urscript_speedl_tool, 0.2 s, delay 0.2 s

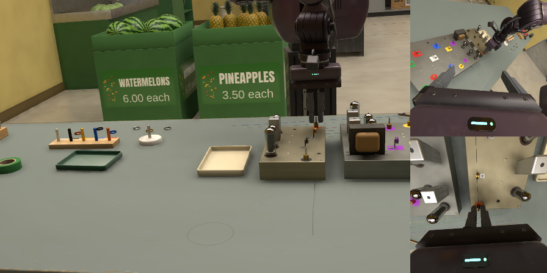R 227 356 1170, 0 100 0, -99 0 15, 9. L 530 156 1187, -79 59 -18, -48 -41 78, 110. Camera 422, -3 31 95, 100 9 0

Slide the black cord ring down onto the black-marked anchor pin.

speedl(in_tool([-0.001, -0.001, 0.010, 0.00, 0.00, 0.00]), a=5) # right
rq_move(234) # right
speedl(in_tool([0.000, 0.000, 0.000, 0.00, 0.00, 0.00]), a=5) # left
rq_move(0) # left
